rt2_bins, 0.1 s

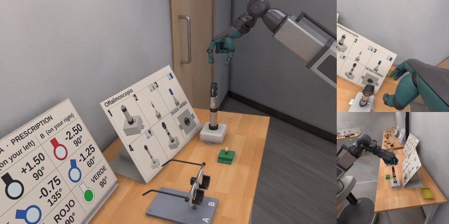R 670 107 303, 2 22 -98, 100 4 3, 46, tips 15 17 122, 24 78 123, 6 78 123, -9 31 78, -18 32 71. Base. Camera 125 1098 646, 57 -70 -44, -79 -61 -5

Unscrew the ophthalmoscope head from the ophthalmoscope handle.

0 126 137 124 118 128 138 129 128 128 128 128 128 128 128 128 128 128 128 128 128 128 128 128 128 128
